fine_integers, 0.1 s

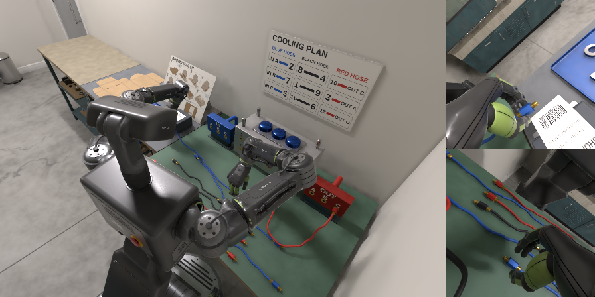R 389 -122 54, 5 -8 -100, -98 18 -7, 31, tips 15 24 124, 24 69 125, 6 69 125, -10 40 66, -22 39 59. L 524 433 98, 9 4 -99, 94 -33 7, 10, tips 16 -34 124, 24 -61 125, 6 -57 124, -10 -43 56, -22 -42 51. Base. Camera -177 -389 922, 60 39 -70, 56 -83 2
38877,-12167,5358,20041,-23989,1500,3051,1488,2378,12423,2379,6929,12520,622,6930,12515,-1007,4004,6588,-2156,3932,5923,52405,43295,9812,25381,18099,1537,951,1577,-3429,12379,2427,-6098,12458,561,-5663,12440,-1009,-4300,5567,-2191,-4208,5088,0,0,0

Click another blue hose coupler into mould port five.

38789,-11780,5069,20054,-23971,1518,3056,1505,2385,12425,2379,6911,12516,594,6927,12533,-1034,4044,6525,-2134,3933,5927,52407,43302,9813,25378,18098,1524,0,1885,-6159,11163,2172,-4805,12041,513,-4388,11814,-1041,-4246,5587,-2152,-4206,5086,5,5,0
